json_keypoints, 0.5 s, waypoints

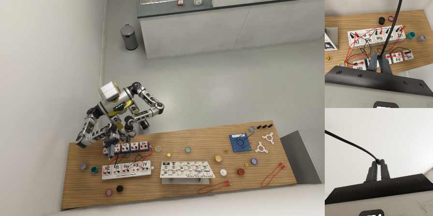R 562 -194 1434, 88 -35 31, 14 83 54, 11. L 428 -97 1083, 39 -49 -78, -79 -62 -1, 11. Base. Camera 907 4 2467, -37 20 -91, 56 82 -5
{"right": {"points": [456.0, -152.3, 1396.8, 559.9, -206.9, 1426.1, 564.1, -181.3, 1442.8]}, "left": {"points": [381.7, -38.3, 1177.1, 416.4, -106.2, 1083.2, 440.6, -87.3, 1083.4]}, "base": [0.0, 0.0, 0.000]}

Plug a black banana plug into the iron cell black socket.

{"right": {"points": [506.8, -169.0, 1315.6, 619.2, -199.8, 1285.5, 624.5, -190.7, 1302.5]}, "left": {"points": [375.2, -21.7, 1151.7, 416.4, -84.1, 1057.3, 431.9, -70.6, 1057.4]}, "base": [0.0, 0.0, -0.001]}
